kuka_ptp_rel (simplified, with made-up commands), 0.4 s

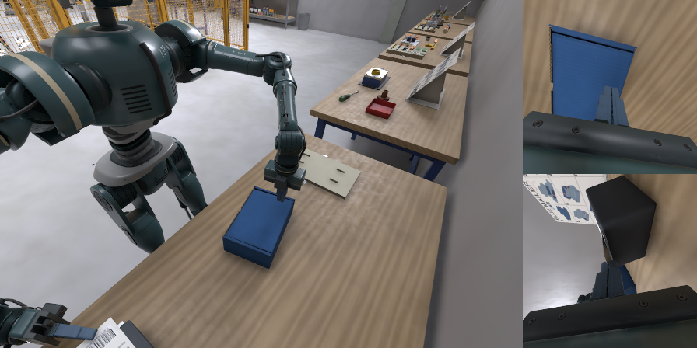R joints 31 84 -120 90 -108 -78 91, 261 -452 83, 92 37 -16, -18 3 -98, 0. L joints 87 17 -105 80 89 -74 -23, 495 56 145, -1 2 -100, 100 5 0, 0. Torso joints 468. Base. Camera 632 -442 697, -29 69 -67, 90 43 5

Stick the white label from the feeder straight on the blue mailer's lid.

R: PTP_REL {A1 -0.16, A2 3.95, A3 -0.01, A4 4.52, A5 -1.77, A6 0.23, A7 -1.16}
L: PTP_REL {A1 0.06, A2 0.21, A3 -0.01, A4 0.37, A5 -0.08, A6 0.06, A7 0.17}
